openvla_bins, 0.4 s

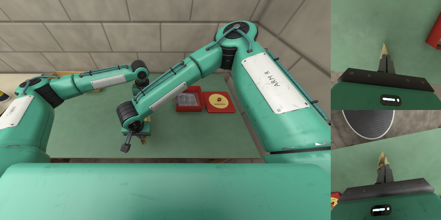R -117 128 533, -1 54 84, -100 -1 -1, 2. L -116 -47 659, 0 63 78, 100 1 0, 2. Base. Head 0 54. Camera 665, 0 -58 -81

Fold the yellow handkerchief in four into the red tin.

128 128 128 128 128 128 10 128 128 128 128 128 128 0 128 128 128 128 128
